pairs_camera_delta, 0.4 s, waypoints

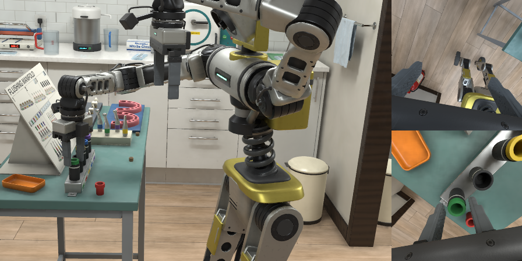R -344 81 1445, -5 95 31, 52 -24 82, 39. L -62 -91 1051, -5 95 30, -30 -30 90, 110. Base. Camera 626, 5 -95 -30

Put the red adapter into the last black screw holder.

R: position x=+12 y=-14 z=-8 | base forward=+0 left=+0 turn_left=+0.0
